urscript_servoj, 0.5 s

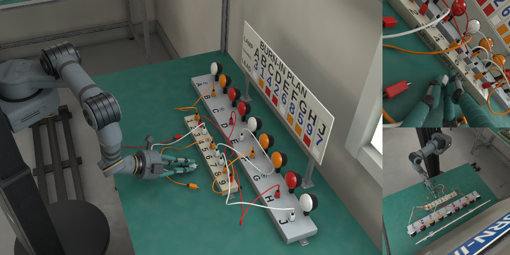R joints 43 56 86 106 84 81 -126, 380 -479 821, 84 -34 -41, 39 -15 91, 17. Torso joints 816. Base. Camera -314 -1213 1945, 51 53 -68, 71 -70 -2
servoj([0.7533, 0.9789, 1.5007, 1.8523, 1.4725, 1.4194, -2.2013])
rq_move(222)
set_torso([0.816])
set_base([0.000, 0.000, 0.0000])

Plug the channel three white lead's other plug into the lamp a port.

servoj([0.7501, 1.0443, 1.2190, 2.0708, 1.3714, 1.3136, -2.2169])
rq_move(239)
set_base([0.000, 0.000, 0.0002])
